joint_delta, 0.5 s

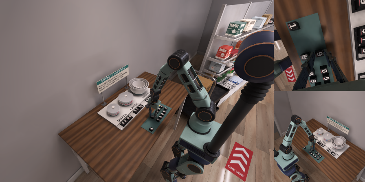R joints -8 34 -13 129 22 19 -114, 394 -28 39, -1 0 -100, 100 0 -1, 38. Torso joints 406. Base. Camera 50 694 944, 46 -63 -62, -81 -59 1

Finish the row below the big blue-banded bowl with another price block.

R496490495502496507504487
